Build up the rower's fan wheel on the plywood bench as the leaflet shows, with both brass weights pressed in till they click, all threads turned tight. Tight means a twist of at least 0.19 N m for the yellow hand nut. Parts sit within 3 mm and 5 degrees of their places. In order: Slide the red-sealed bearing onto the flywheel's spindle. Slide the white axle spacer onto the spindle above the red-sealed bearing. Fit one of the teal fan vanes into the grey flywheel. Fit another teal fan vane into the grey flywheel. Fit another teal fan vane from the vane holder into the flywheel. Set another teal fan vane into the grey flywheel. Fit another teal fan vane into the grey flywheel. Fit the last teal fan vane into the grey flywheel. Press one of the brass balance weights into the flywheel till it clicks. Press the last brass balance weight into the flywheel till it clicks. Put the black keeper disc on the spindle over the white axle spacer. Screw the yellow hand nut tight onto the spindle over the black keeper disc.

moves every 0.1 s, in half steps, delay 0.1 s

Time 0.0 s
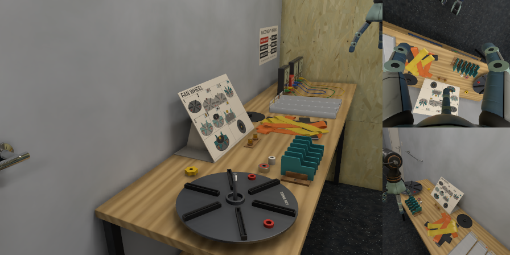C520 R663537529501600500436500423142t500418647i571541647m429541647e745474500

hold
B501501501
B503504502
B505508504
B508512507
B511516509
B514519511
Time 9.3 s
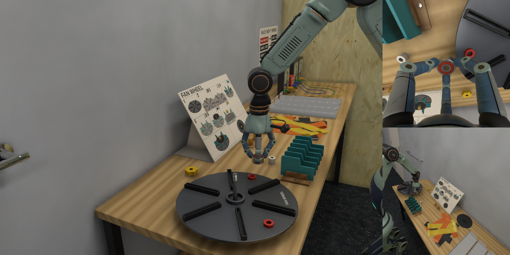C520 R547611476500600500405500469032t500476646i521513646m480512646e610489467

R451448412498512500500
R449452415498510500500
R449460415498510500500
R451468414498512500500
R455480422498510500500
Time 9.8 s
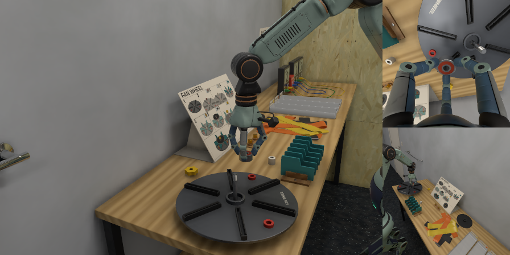C520 R533598452500600501402501479032t500476645i521513646m480512646e608490458

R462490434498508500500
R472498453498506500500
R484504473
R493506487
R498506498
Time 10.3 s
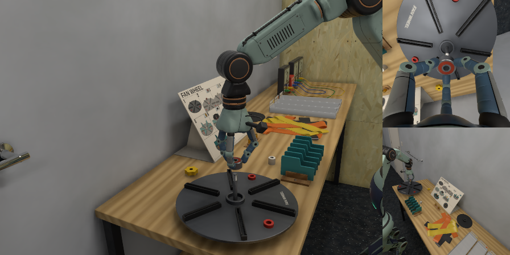C520 R524595437501600500401501486032t500476645i521513646m480512646e601495452

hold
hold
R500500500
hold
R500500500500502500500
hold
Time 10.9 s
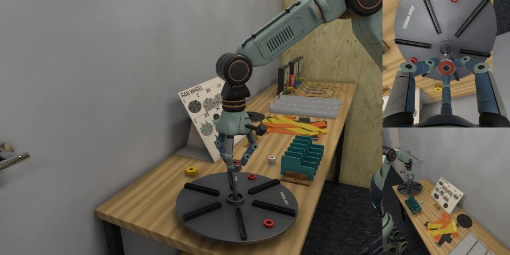C520 R523596436501600500401501486032t500476645i521513646m480512646e600495452

hold
R504508499
R506514499
R504514499498498500500
R502512500
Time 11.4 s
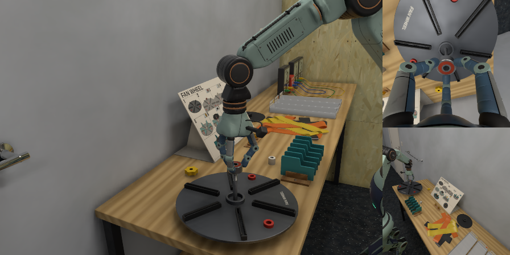C520 R524598436500600500401500487032t500476645i521513646m480512646e600496451

R500512500
R500510500
R500512500
R500516500
R500522500
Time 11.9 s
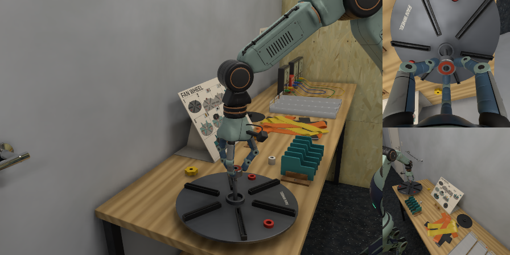C520 R524601436500600499401500486032t500476645i521513646m480512646e599496452

R502526500
R502538500
R502548498
R502554498
R500552498
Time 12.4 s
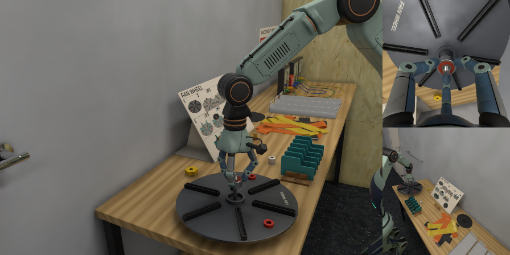C520 R524610436500600499401500486032t500476645i521513646m480512646e596500451

R500542498
R502530500
R502516500
hold
hold
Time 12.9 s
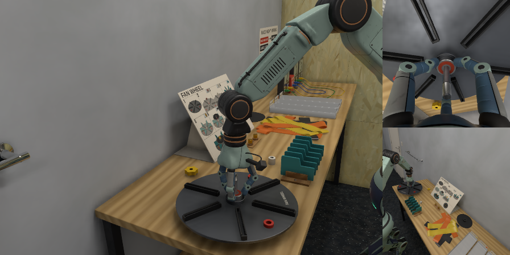C520 R524620436500600499401500486032t500476645i521513646m480512645e592504450

Rt500511495i484490492m516491492
Rt500499500i499500500m501500500
R500500498t500498500i502501500m498501500
R502498498t500496500i503502500m497502500
R502490498i503502500m497502500
R500480500
R500466500i503501500m498501500
R500456500t500499500m497501500
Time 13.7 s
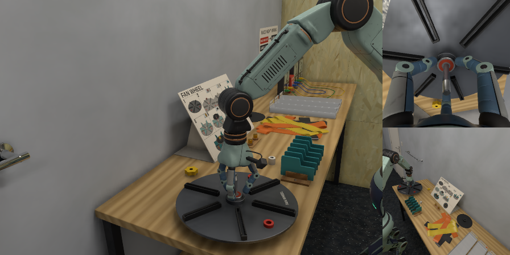C520 R524618436500600499401500486041t500471646i524515646m476514646e593503451

R500450500t500498501i502501500
R500446500
R500448500t500498501m499501501
R500454502t500503500i497498500m503499500
R506464511t500506498i493496498m507496498
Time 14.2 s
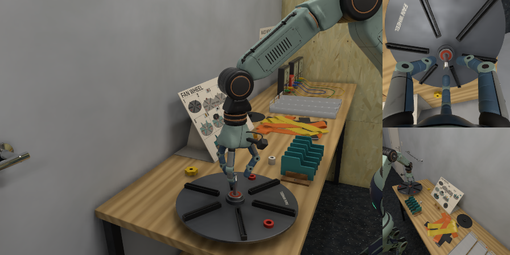C520 R524603436500600499401500486047t500469647i527516646m473516646e599496452

R515476521502498500500t500503500i497498500m503498500
R527486541502494500500t500507498i492495497m509495497
R537494562500490500500t500498501i502501501m498501501
R547502580500488500500t500505499i493496498m507496498
R553510589502488500500t500497501i504502502m496502502
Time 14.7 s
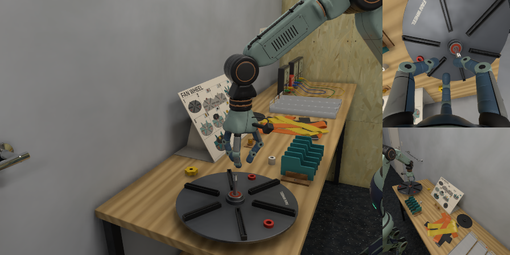C520 R530598445500600499402500482031t500475645i520512645m480512645e605492455

R556516590502488500500
R556520592502488500500t500497501
R556526592502488500500
R554530591502486500500
R554532593502486500500
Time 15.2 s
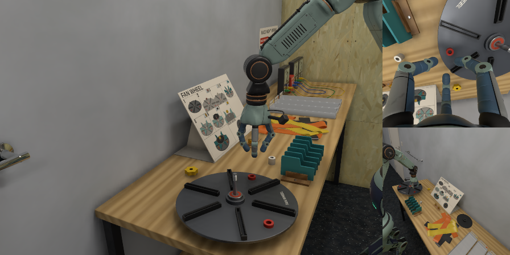C520 R547604472499600500405499469039t500473646i524514647m477513647e615486466

R556534592502488498500
R556534590502488498500
R554536591502488500500
R550536581502488500500
R543534569502490500500
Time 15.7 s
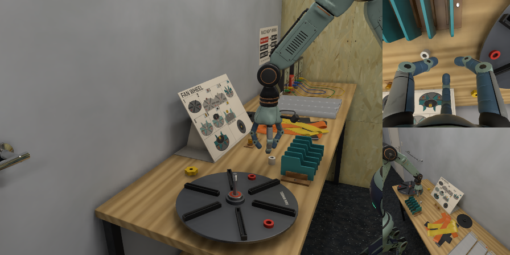C520 R562613497500600499409499457039t500473646i524514647m477513647e617486475

R531532549502494500500
R516530529502496500500
R507528515
R503522505
R500512500
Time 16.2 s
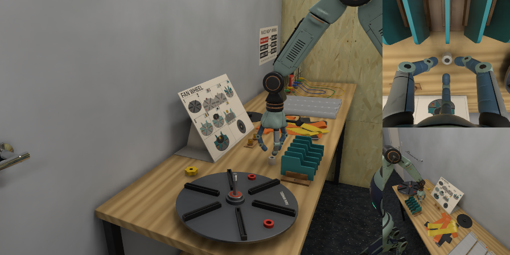C520 R568621507500600500412500453039t500473646i524514647m477513647e615489480

hold
hold
R500502500
hold
hold
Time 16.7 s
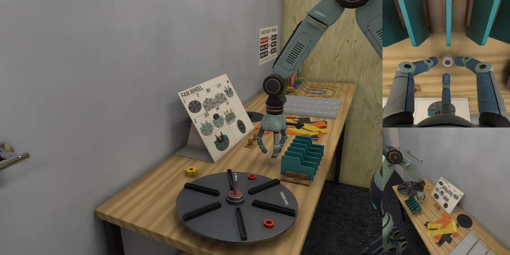C520 R569623507500600500412500453039t500473646i524514647m477513647e614490480

hold
R497512496t500502499i497498499m503498499
R495524495t500507497i490494496m510494496
R495530497t500504500i496498500m504498500
R498528500i498499501m503499501
R500516500t500500502i500500502m501500502
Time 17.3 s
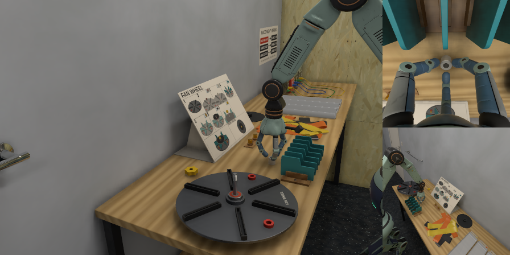C520 R568627506500600500412500453026t500477645i518510644m483510645e611492481

R500504500t500503501i497499501m503498501
Rt500504500i496498500m504497500
Rt500505500i496498500m504497500
Rt500502499i497498498m503498498
Rt500511495i485491492m515491492
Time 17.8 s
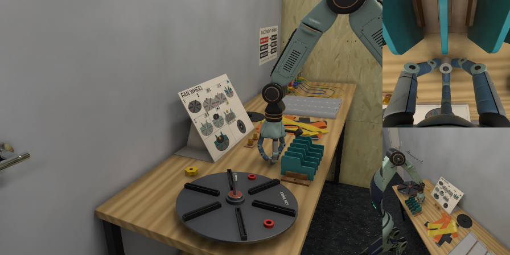C520 R568629506500600500412500453023t500479647i517510647m484509647e610493482

R500498500t500520489i475485483m526485482
R500490500t500525486i470483478m530483477
R500480498i471483479m529484478
R494468491i472483479
R487458478m528484479
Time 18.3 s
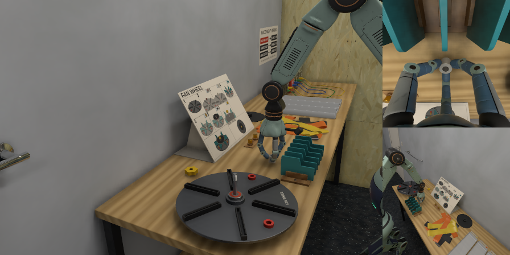C520 R568627506500600500412500453019t500481646i514509646m486508646e611492481

R474452456
R463448438
R453448422
R447450411
R444454410
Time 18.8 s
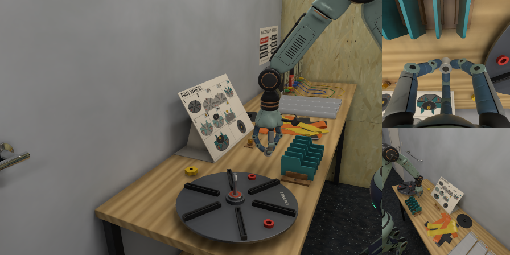C520 R559613493500600501412500453019t500481646i514509646m486508646e616487472

R444456410
R446460409
R444462408i473481479m528485479
R444466408
R444472410
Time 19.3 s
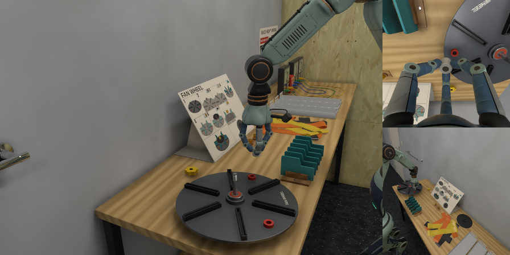C520 R544602468500600501412501453019t500481646i515509646m486508646e614486463

R444476410
R447482411
R450490419
R457496429
R471500451498500500500
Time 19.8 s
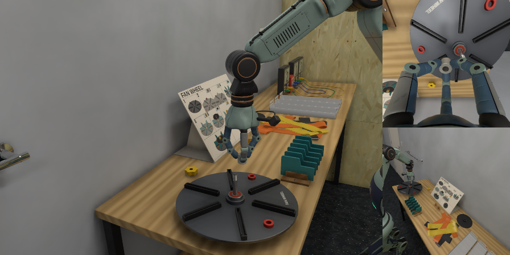C520 R529596444500600501412501453019t500481646i515508646m486508645e605492454

R484504471
R491506488
R498506498
R500504502
hold
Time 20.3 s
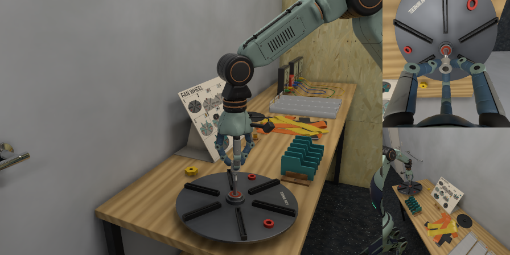C520 R524597436500600501412501453019t500481646i515508646m486508645e601495451

hold
R500502500
hold
hold
Ri472484479m527484480
hold
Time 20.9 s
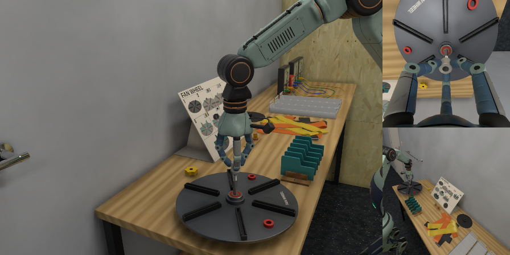C520 R524597436500600501412500453019t500481646i515508646m486508645e601495451

hold
R500506498
R500512498
R500514498
R500512500
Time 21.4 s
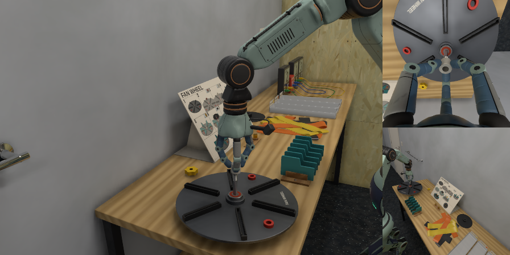C520 R524599436500600501412500453019t500481646i515509645m486508645e600496451

R500512500
R500516500
R500526500
R502534500
R502544500t500524486i473482480m528485480
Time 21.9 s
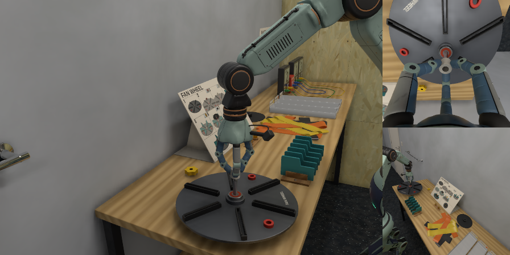C520 R524604436500600501412500453019t500481646i515509645m486508645e598498451

R502554500
R502550500
R502538498
R502522498
hold
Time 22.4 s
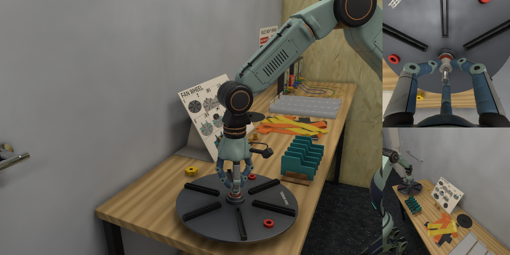C520 R524615436500600501412500453019t500481645i515509645m486508646e594502450

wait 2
R502500500t500512494i485490491m516492491
R502498500t500501500i499500500m501500500
Rt500498500i502501500m498501500
R502496500t500496500i503502500m497502500
R500486500i503501499
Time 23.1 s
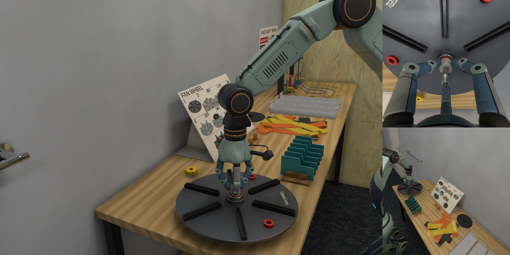C520 R524615436500600501412500453024t500479646i516510646m483509646e594502450

R500476500
R500462500t500501500
R500452500t500500501i502501501m497502500
R500448500t500499500i503501501
R502450502t500503501i498499502m502499501
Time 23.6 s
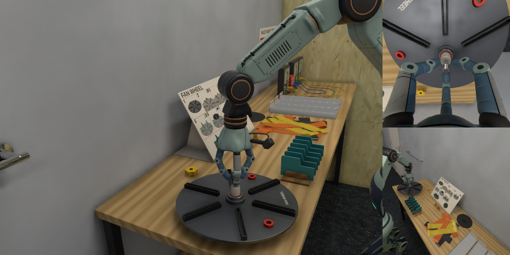C520 R524606436500600500412500453029t500477646i519511646m481511646e597498451

R512460508500498500500i497498501
R524470515500494500500m504498500
R546480533500486500500t500503499i496497498m504498498
R566488550500480500500t500507497i491495496m509495496
R585496562500476498500t500501500i499500500m501500500
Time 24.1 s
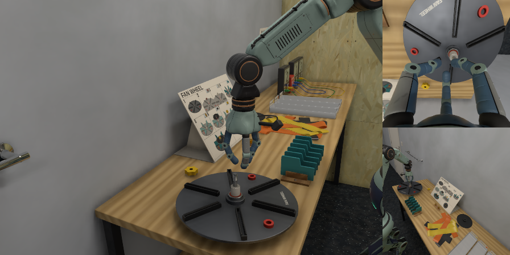C520 R532597441499600500416500446021t500481646i516509646m484509646e605492453

R594504570500474498500m498501501
R599510573502472500500i504502502m496502502
R599514573502472500500
R599518571502472498500
R596520570502474498500
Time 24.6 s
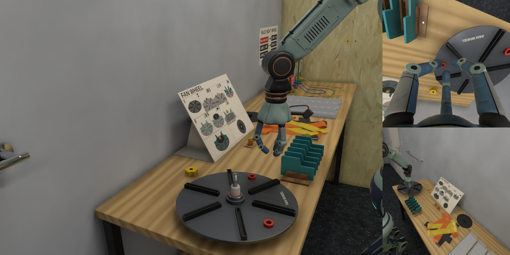C520 R558599460499600500432499427020t500482647i516509646m484509646e624481461

R589522565502476498500
R575524556502478498500
R553526540502484498500
R532526524502490500500
R515524511
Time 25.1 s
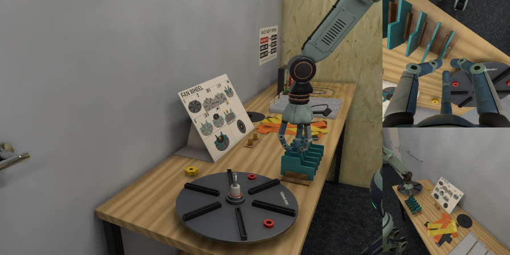C520 R578605474500600499447499415021t500482647i516509646m484509646e636477463

R503520504
R500512500
hold
hold
hold
R498502500
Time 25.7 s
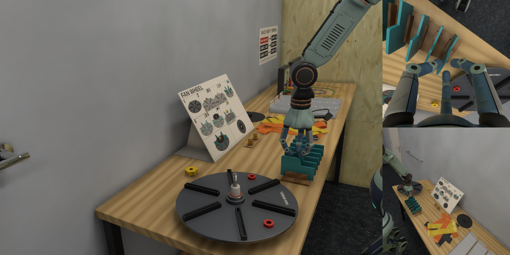C520 R579609475500600500448500414021t500482647i516509646m484509646e633478464

hold
R500500500
hold
R500502500
R500510498
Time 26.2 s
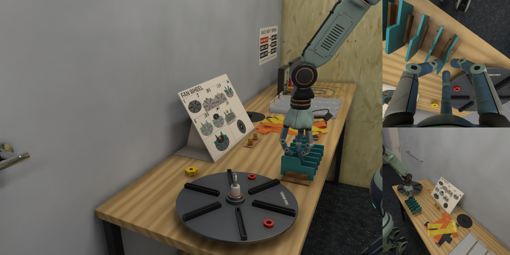C520 R579609475500600500448500415021t500482647i516509646m484509646e633478464

R498518498500502498500t500501500i499500500m501500500
R498526498t500504499i495497498m505497498
R498528500t500505500i496498500m504498500
R500524500i496498500
R500518500t500504501i498498501m502499501
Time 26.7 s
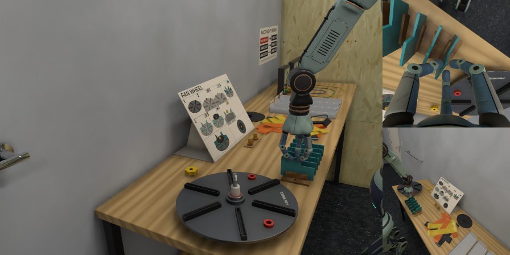C520 R579614475501600500447500415014t500485646i513508646m487507646e628480465

Rt500504500i497498500m503498500
R500502500t500505500i496498500m504497500
Rt500500499i500499500m504497500
Ri501500500m505497500
Rt500499499m505496499
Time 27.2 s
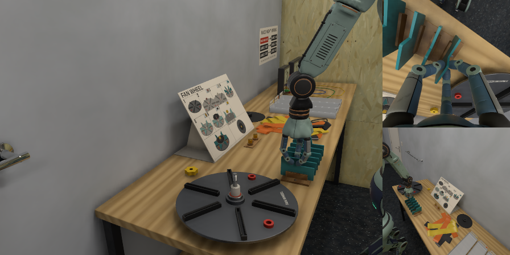C520 R579617475501600500447500415008t500488647i510506647m490506647e626481466

R500494500m506496499
R500488500t500511495i487493493m512492492
R500480500t500520489i476486484m522487482
R500476500t500526484i470483476m528483473
R500472500i474484477
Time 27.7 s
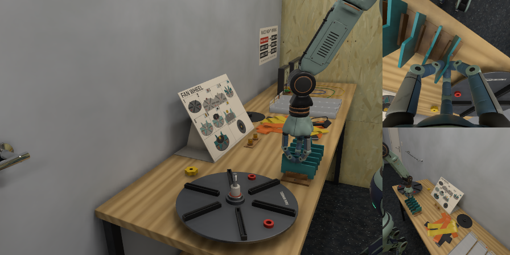C520 R579614475500600500447500415002t500488646i507504645m495504646e628480465

R500468498
R497468486500498500500m526483475
R492470471500494500500
R481470447500486498500
R470474425498478498500
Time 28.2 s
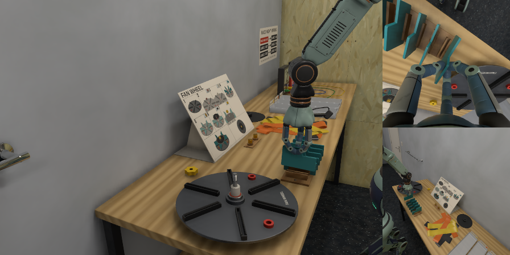C520 R578606472500600500449500414000t500489646i506504644m496504646e635477463

R458478407498472498500
R448482399497470496500
R435486397497466496500
R426490401497464496500
R418494409498464498500
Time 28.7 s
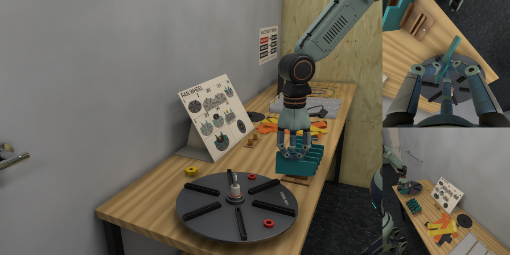C520 R565600447503600500473501404000t500489646i506504644m496504646e628479458

R409496417498462498500
R401498429497462496500
R394500441500464498500
R388504454500464498500
R384506465500464498500
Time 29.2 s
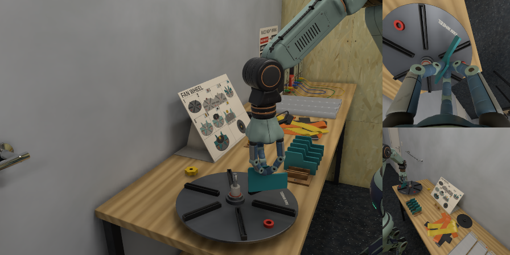C520 R539599426506600501508501400000t500489646i506504644m496504646e607491448

R381506476500466500500
R383506486500468500500
R392508494500472500500
R406510501500476500500
R433510504500484500500
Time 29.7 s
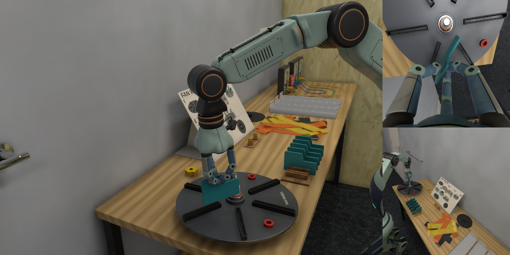C520 R508600421508600503539500408000t500489646i506504644m496504646e584515441

R460510504500490502500
R482508504
R494506501
R498504500
hold
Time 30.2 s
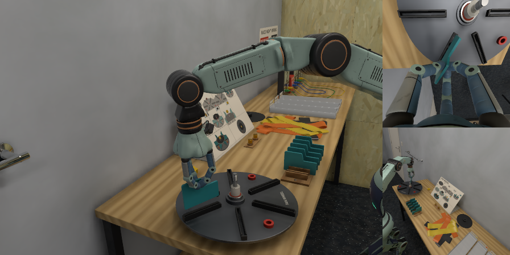C520 R498603421508600504547500412000t500489646i506504644m496504646e577528439

hold
hold
hold
R502510500
R502520498502502500500
R502522498
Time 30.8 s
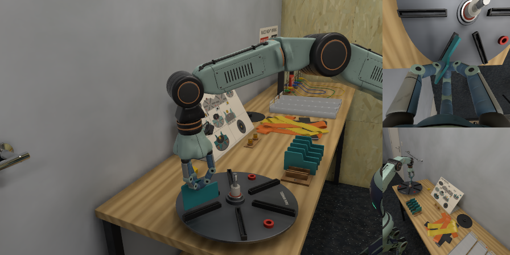C520 R498604421508600504547500412000t500489646i506504644m496504646e577528439

R500518498
R498510498
R495504497
R495502497498500502500
R498502498i474485478
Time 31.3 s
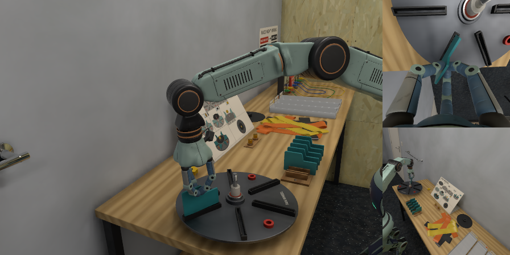C520 R498608421508600505546501411000t500489646i506504644m496504645e576530439

R500502502497500507500
R503504504496500509500
R507506505494500509500
R507508505496500509500
R507508503
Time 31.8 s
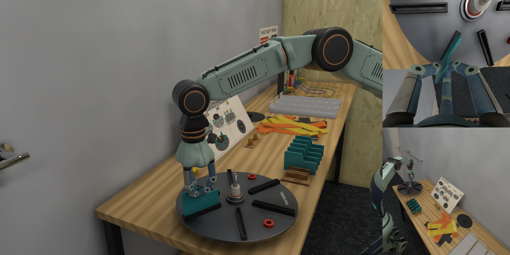C520 R498609421502600502546501411000t500489646i506504644m496504646e579524441

R504508501
hold
hold
hold
Rt500513493i486491490m515491489
R500498500t500499500i499500500m501500500
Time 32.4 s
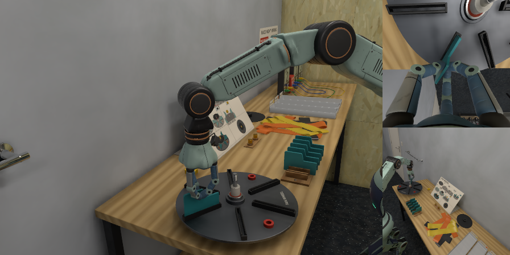C520 R499610422500600501546501411000t500489646i506504644m496504646e580521441

R500496500t500498500i502501500m498501500
R500494500t500496500i503502500m497502500
R500488500t500495500i505503500m492504500
R500478500t500494500i506503501m492503500
R500466500t500497500i506502501
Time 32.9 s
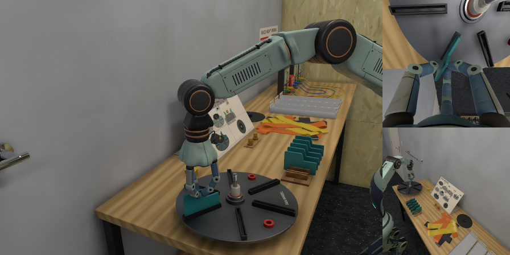C520 R499607422500600501546501411014t500482646i511507645m489508646e581520441

R502458502i505502501m495501500
R506460511500504500500i503501501
R516468525500508500500
R531476549498514498500
R545482570498522498500
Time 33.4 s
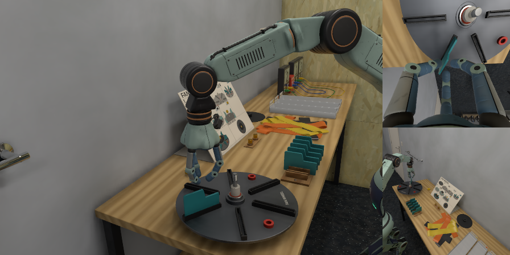C520 R501599426500600501542501409021t500481646i516509646m484509646e584515443

R561486585500528500500
R573492593500532500500
R581496593500534498500
R582500589502534498500
R587504584502532498500
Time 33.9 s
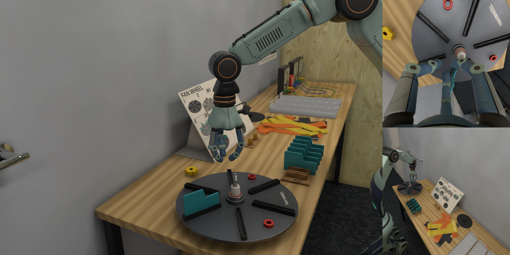C520 R521596449500600500514500401021t500481646i516509647m484509646e598497455

R592506579500532498500
R599508573500534498500
R600512567502534498500
R603514564502534498500
R608516559500534500500
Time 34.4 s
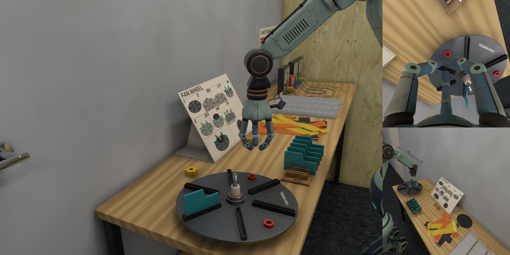C520 R547598469500600500483500402021t500481646i516509647m484509646e616485463

R611516552500534500500
R609518544502532498500
R602520536502530498500
R586520529500524498500
R561520520500516498500
